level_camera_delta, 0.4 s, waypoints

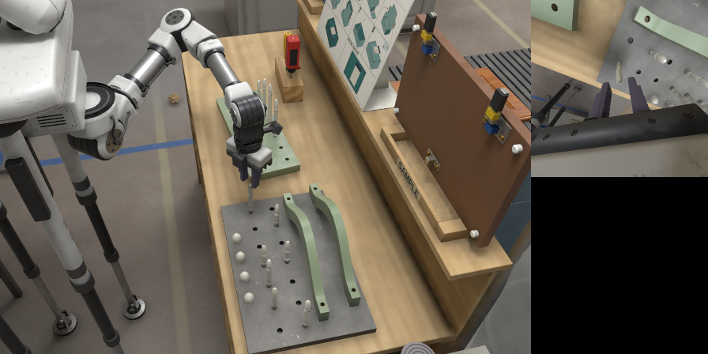R -40 926 880, 0 100 0, 77 0 -64, 29. Camera 1079, 0 72 69, 100 0 0

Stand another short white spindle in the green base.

R500540500
